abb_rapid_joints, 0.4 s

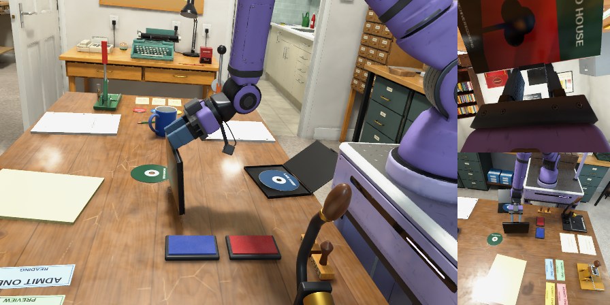R joints 23 45 -12 130 -46 -58 12, 754 -290 179, 82 12 -56, -15 99 -1, 40. Camera 769 551 499, -16 -91 -38, -99 13 10
MoveAbsJ [22.9,45.3,-11.9,129.6,-45.6,-57.7,11.5], vmax, fine, tool0;
g_MoveTo 39.8;

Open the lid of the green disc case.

MoveAbsJ [22.7,47.0,-11.8,132.6,-44.7,-61.1,7.9], vmax, fine, tool0;
g_MoveTo 38.1;
